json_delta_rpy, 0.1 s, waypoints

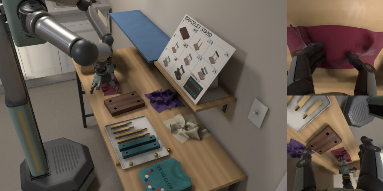R 360 -248 206, 13 22 -97, -88 48 0, 126, tips 0 -76 145, 23 74 147, 0 74 147, -23 74 147. L 476 87 24, 0 0 -100, 10 99 0, 59, tips 0 39 145, 23 -37 147, 0 -38 147, -23 -37 146. Base. Camera 67 -1433 1113, 32 72 -61, 92 -39 3

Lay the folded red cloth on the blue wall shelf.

{"right": {"position": {"x": 0.1, "y": 0.4, "z": -0.1}, "rotation": {"roll": 0.0, "pitch": 0.0, "yaw": -0.3}, "thumb": {"thumb_x": 0.0, "thumb_y": 0.4, "thumb_z": 0.1}, "index": {"index_x": 0.0, "index_y": -0.9, "index_z": 0.1}, "middle": {"middle_x": 0.0, "middle_y": -1.1, "middle_z": 0.2}, "ring": {"ring_x": 0.0, "ring_y": -0.1, "ring_z": 0.1}}, "left": {"position": {"x": -0.5, "y": -0.3, "z": -2.8}, "rotation": {"roll": 0.3, "pitch": 0.2, "yaw": 0.4}, "grip": 0.46, "thumb": {"thumb_x": 0.0, "thumb_y": 0.4, "thumb_z": 0.0}, "index": {"index_x": 0.0, "index_y": -0.2, "index_z": 0.0}, "middle": {"middle_x": 0.0, "middle_y": 0.2, "middle_z": 0.0}, "ring": {"ring_x": 0.0, "ring_y": -0.2, "ring_z": 0.0}}, "base": {"forward": 0.0, "left": -0.4, "turn_left": 0.0}}
